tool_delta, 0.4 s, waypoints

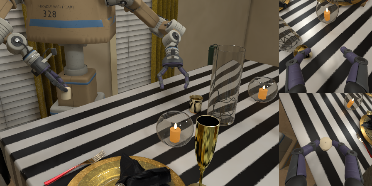R -293 390 945, 68 73 -3, 17 -20 -96, 31, tips 0 -23 145, 0 24 146. L 148 420 1041, 0 70 -72, -100 3 3, 84, tips 0 51 146, 0 -50 146. Camera 535, 0 40 92, 100 0 0

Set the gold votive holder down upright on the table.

R500500500500500500485t500515494i500476491 L481415487522496472501t500500500i500500500
